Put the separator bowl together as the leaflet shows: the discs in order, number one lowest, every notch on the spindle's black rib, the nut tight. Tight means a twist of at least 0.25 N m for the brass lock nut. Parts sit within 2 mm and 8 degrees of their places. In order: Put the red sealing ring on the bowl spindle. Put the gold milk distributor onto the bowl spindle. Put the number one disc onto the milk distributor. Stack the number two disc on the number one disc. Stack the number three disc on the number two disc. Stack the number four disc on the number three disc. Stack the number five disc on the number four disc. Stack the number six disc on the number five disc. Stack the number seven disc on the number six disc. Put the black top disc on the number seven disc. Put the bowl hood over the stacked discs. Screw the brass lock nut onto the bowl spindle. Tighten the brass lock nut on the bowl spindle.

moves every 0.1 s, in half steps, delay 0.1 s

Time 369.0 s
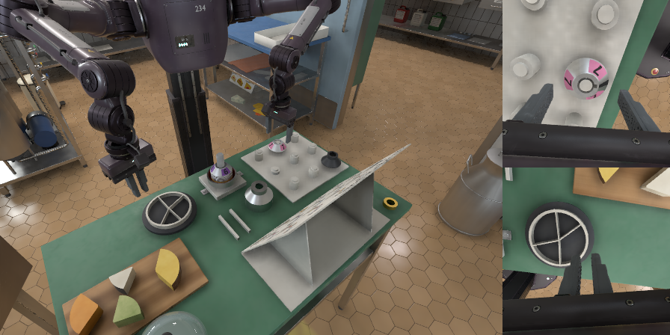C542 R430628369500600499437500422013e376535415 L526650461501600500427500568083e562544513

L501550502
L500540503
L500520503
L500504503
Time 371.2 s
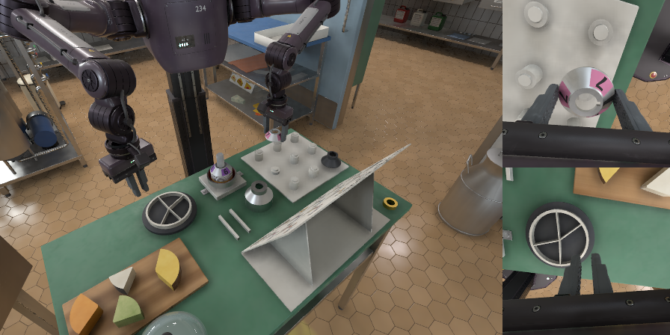C542 R430628369500600499437500422013e376535415 L520646456500600499428501569070e561545510

L419456431500508500500e445482419
L420456432500508500500e435472421
L420456432500506500500e423458426
L422462431498506501500e419470431
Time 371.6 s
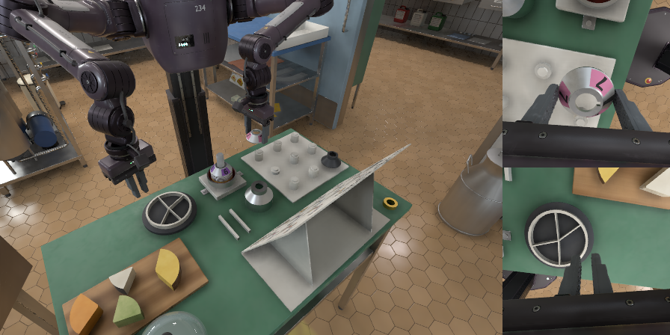C542 R430628368500600499437500422013e375535415 L500635438500600500433500574070e544537487

L420470428498508501500e417490435
L418482429498508501500e413500439
L423494433498508501500
L443510453498506501500
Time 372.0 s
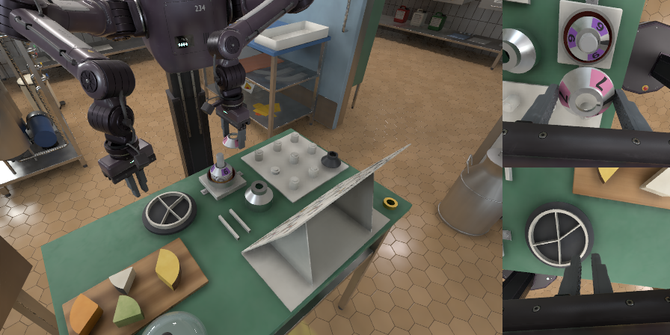C542 R430628368500600499437500422013e376535415 L484630424500600500436500577070e530535477

L468522474
L488516491
hold
hold
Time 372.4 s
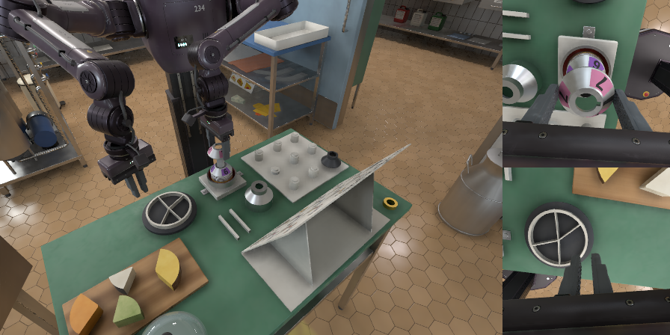C542 R430628368500600499437500422013e376535415 L475633416500600500438500579070e520538471

hold
L501520502500500497500
L501542502
L500552503
